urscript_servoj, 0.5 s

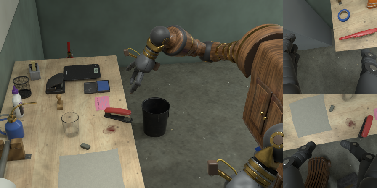R joints 16 61 126 -120 98 -52, 513 -400 338, 45 -1 -89, -12 -99 -5, 51, tips 0 -39 145, 23 102 130, 0 29 146, -23 102 130. L joints 11 123 142 -103 59 -45, 466 381 476, 62 22 -76, -15 -91 -39, 126, tips 0 76 145, 23 -74 147, 0 -74 147, -23 -74 147. Torso joints 931. Camera 680 782 1105, -14 -82 -56, -99 16 2
servoj([0.2756, 1.0691, 2.1979, -2.0987, 1.7028, -0.8994]) # right
rq_move(152) # right
set_thumb([0.000, -0.039, 0.145]) # right
set_index([0.023, 0.102, 0.130]) # right
set_middle([0.000, 0.029, 0.146]) # right
set_ring([-0.023, 0.102, 0.130]) # right
servoj([0.1882, 2.1494, 2.4716, -1.7921, 1.0378, -0.7829]) # left
rq_move(0) # left
set_thumb([0.000, 0.076, 0.145]) # left
set_index([0.023, -0.074, 0.147]) # left
set_middle([0.000, -0.074, 0.147]) # left
set_ring([-0.023, -0.074, 0.147]) # left
set_torso([0.931])

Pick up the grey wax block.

servoj([0.2368, 0.7427, 1.9660, -2.4985, 1.5161, -1.2035]) # right
rq_move(154) # right
set_thumb([0.000, -0.035, 0.145]) # right
set_index([0.023, 0.103, 0.129]) # right
set_middle([0.000, 0.033, 0.146]) # right
set_ring([-0.023, 0.103, 0.129]) # right
servoj([0.1896, 2.1469, 2.4715, -1.7920, 1.0404, -0.7845]) # left
